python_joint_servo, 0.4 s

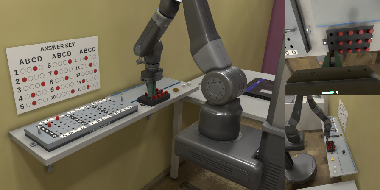R joints 4 35 106 0 39 -3, 448 -92 60, 0 0 -100, -1 -100 0, 11. Torso joints 487. Base. Camera -270 814 498, 61 -71 -36, -76 -65 1
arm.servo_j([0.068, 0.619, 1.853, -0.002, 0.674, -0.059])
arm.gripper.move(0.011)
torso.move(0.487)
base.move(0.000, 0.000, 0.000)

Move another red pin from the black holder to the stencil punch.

arm.servo_j([-0.052, 0.537, 1.820, -0.001, 0.789, 0.060])
arm.gripper.move(0.007)
